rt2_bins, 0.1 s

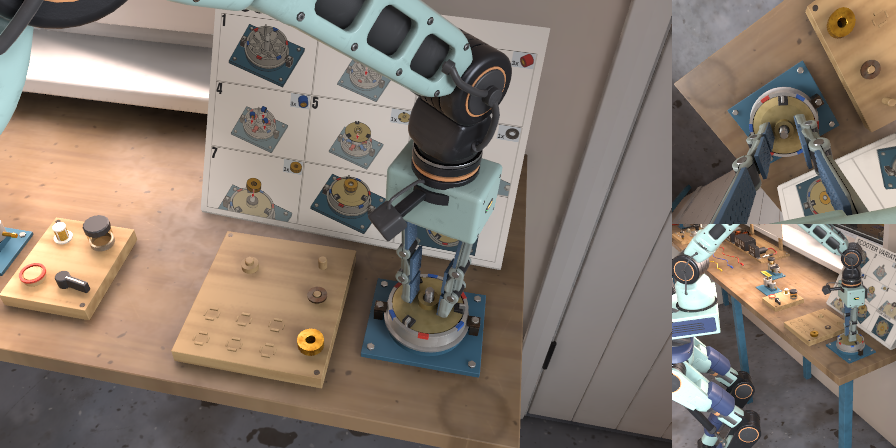R 541 -208 830, 0 -1 -100, -6 100 -1, 31. Camera 86 -389 1415, 59 40 -71, 55 -84 -1

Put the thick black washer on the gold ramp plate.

0 127 131 138 128 128 128 198
